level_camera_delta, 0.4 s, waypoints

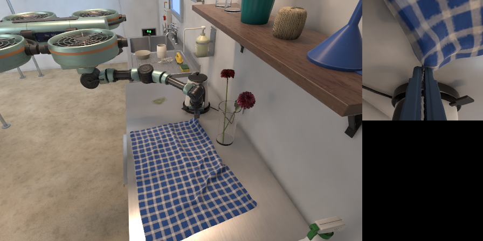R 92 736 997, 9 90 43, -99 2 16, 3. Camera 784, 0 61 79, 100 1 0

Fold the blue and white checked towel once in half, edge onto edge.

R461447469491467494501
